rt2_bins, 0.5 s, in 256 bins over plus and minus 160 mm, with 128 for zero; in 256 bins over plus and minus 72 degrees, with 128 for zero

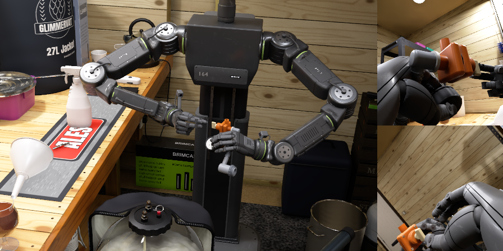R 451 -25 1088, 31 95 3, 92 -31 25, 25, tips 13 21 104, 20 58 106, 5 58 105, -9 34 55, -18 33 50. L 508 28 1051, -5 -94 -32, -50 31 -81, 13, tips 16 -24 104, 17 -51 106, 4 -49 103, -10 -47 101, -23 -47 92. Camera 1878 141 1762, -89 -13 -43, -16 99 3

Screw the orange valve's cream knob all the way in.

0 134 151 129 127 127 124 176 128 128 128 128 128 128 128 128 128 128 128 128 128 128 128 128 128 128 128 128 128 253 129 128 128 128 129 127 128 127 128 128 130 128 128 128 128
